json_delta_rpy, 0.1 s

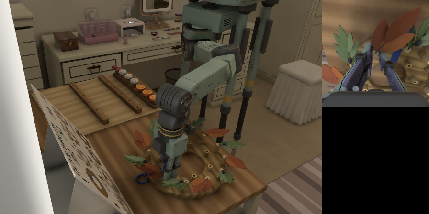R 797 339 65, 0 0 -100, -18 -98 0, 14. Base. Camera 1293 722 672, -65 -55 -52, -67 74 5

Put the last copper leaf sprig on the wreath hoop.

{"arm": {"position": {"x": 0.0, "y": 0.1, "z": -1.3}, "grip": 0.00}}
